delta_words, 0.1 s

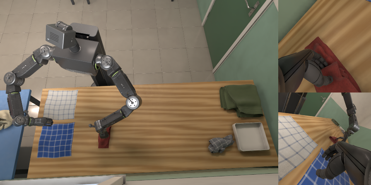R -694 1343 310, 14 99 2, 98 -14 14, 35, tips 12 16 105, 18 63 105, 3 63 105, -11 64 102, -23 65 92. L -280 1410 249, -2 88 48, -4 -48 88, 29, tips 13 -17 104, 18 -59 105, 3 -59 105, -11 -60 102, -23 -61 92. Base. Camera 2217, 0 92 38, 100 0 0

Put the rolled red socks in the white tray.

R right 0t500500500i500500500m500500500r500500500l500500500 L near 8 tipnear 9 open 5t500501500i500498500m500498500r500498500l500498500 B500500500
